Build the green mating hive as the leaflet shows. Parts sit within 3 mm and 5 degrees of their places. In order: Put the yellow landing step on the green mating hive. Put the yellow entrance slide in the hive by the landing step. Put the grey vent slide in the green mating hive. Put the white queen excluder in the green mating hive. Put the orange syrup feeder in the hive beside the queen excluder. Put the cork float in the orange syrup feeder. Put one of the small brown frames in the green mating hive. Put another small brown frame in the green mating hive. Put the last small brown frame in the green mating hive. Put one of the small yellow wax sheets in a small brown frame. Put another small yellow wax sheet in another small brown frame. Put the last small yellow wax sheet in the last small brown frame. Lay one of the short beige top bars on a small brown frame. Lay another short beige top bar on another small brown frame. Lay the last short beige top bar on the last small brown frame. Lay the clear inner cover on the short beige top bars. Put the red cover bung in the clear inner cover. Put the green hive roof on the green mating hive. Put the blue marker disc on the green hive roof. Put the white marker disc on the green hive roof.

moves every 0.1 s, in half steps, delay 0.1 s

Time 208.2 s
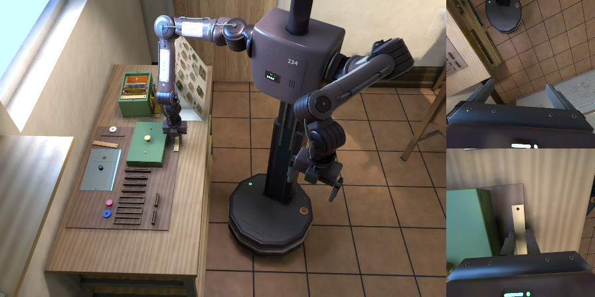C550 R442845551500600500600500497021e443712593 L558714398500600500585500447110e608647455

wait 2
R502498500500500502490
hold
R504498500500500500500
hold
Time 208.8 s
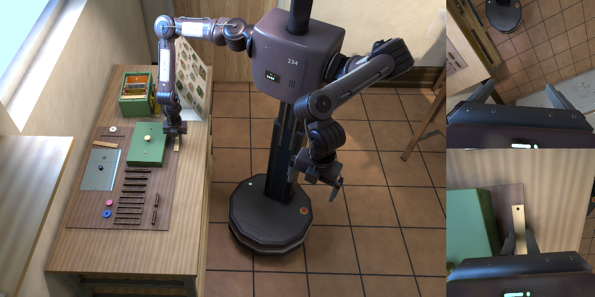C550 R442845551500600500600500497021e443712593 L558714398500600500585500447110e608647455

hold
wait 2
R502480502
R502458502
R502440500
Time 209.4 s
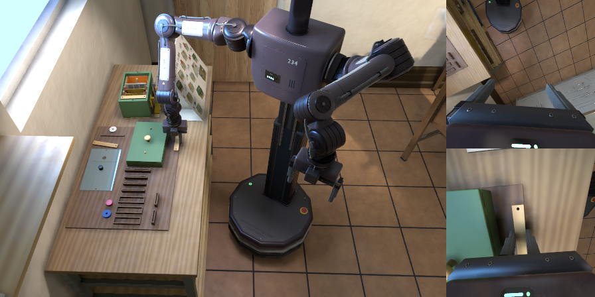C550 R441840551500600500600500497021e445710596 L558714398500600500585500447110e608647455

R504430502
R502416500
R502408500
R502412502
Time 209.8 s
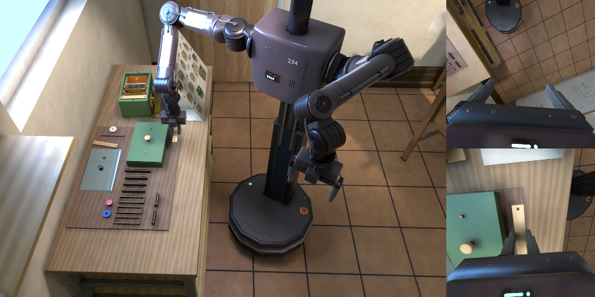C550 R442823551500600500600500497021e451704608 L558714398500600500585500447110e608647455

R504424502
R502438500
R502452500
R502468500
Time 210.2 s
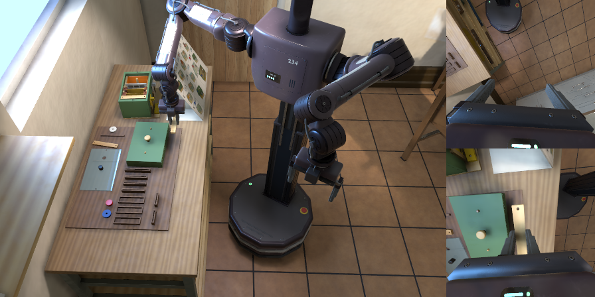C550 R441810552500600500600500497021e455702613 L558714398500600500585500447110e608647455

R502480500
R504490500
hold
hold
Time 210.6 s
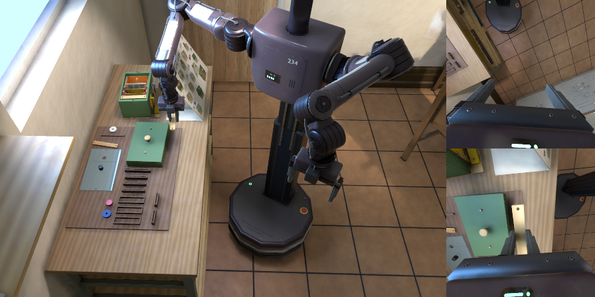C550 R442806551500600500600500497021e456701615 L558714398500600500585500447110e608647455

R502498500
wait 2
B502500500
B509500500
B519501500
B528501500
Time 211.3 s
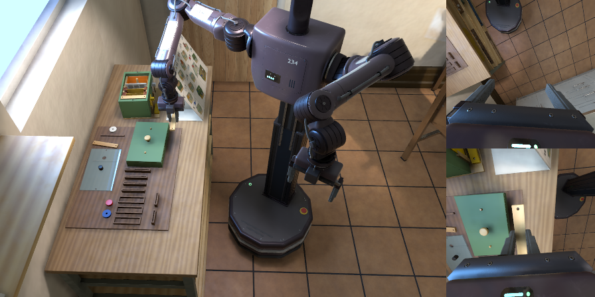C550 R441806551500600500600500497021e455701614 L558714397500600500585500447110e607647454

B536501500
B541501500
B545501499
B546501499
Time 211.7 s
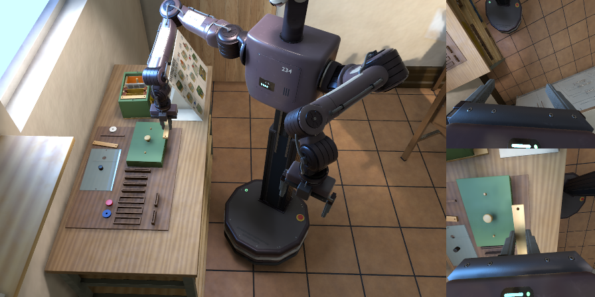C550 R432807535500600500600500497021e445701596 L548715381500600500585500447110e596648436

B545501500
B542501500
B537501500
B530501500
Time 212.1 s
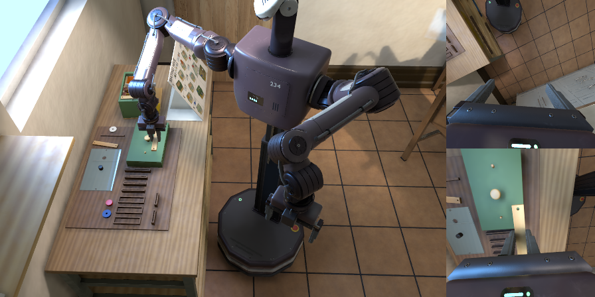C550 R422807519500600500600500497021e436701581 L539714365500600500585500447110e588647421

B522500500
B513500500
hold
hold
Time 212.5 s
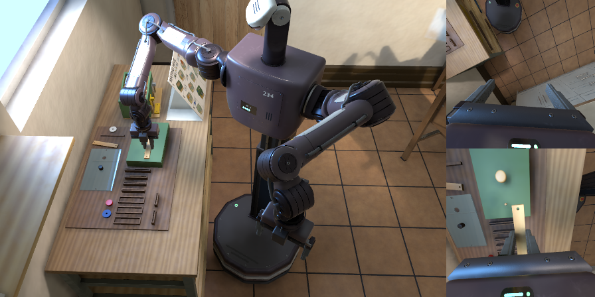C550 R417807511500600500600500497021e433701576 L534714357500600500585500447110e585647415

hold
hold
hold
hold
